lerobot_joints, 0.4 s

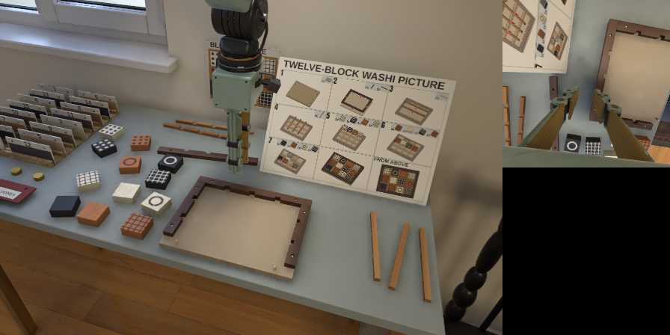R joints 6 50 90 0 40 82, 889 -95 81, 0 0 -100, -100 -4 0, 39. Torso joints 143. Camera 193 -326 614, 77 22 -60, 30 -96 3
{"j1.pos": 6.3, "j2.pos": 50.4, "j3.pos": 89.7, "j4.pos": 0.0, "j5.pos": 40.0, "j6.pos": 81.6, "grip.pos": 22, "t1.pos": 143.3}

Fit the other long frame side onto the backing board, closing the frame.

{"j1.pos": 0.1, "j2.pos": 54.7, "j3.pos": 79.3, "j4.pos": 0.1, "j5.pos": 46.3, "j6.pos": 83.3, "grip.pos": 22, "t1.pos": 143.2}
